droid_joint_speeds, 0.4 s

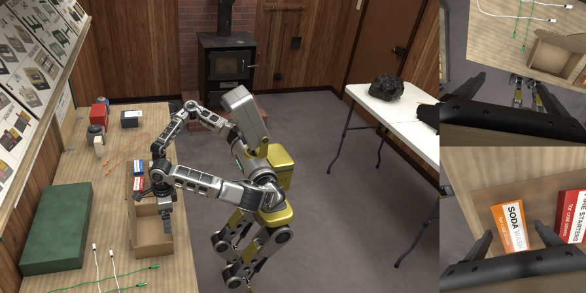R joints 109 52 -125 101 -82 69 -45, 445 -274 36, -1 0 -100, 100 -1 -1, 89. L joints 139 36 -124 69 -54 103 -155, 483 280 341, 0 0 -100, 0 -100 0, 110. Torso joints 359. Base. Camera 541 1101 1214, -24 -78 -57, -96 27 3

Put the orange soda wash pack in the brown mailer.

[-0.05, -0.01, -0.01, -0.02, -0.03, -0.05, 0.00, 0.19, 0.00, 0.00, 0.00, 0.00, 0.00, 0.00, 0.00, 0.00, 0.000, 0.000, 0.000, 0.000]
